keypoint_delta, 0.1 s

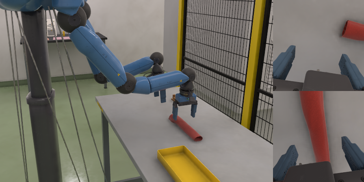R 241 617 1420, -3 100 9, 94 0 33, 94. L 128 576 1589, 9 100 3, 30 0 -96, 94. Base. Camera 687, 0 32 95, 100 1 0

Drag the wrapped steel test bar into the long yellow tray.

R500506500 L500500500 B500500500
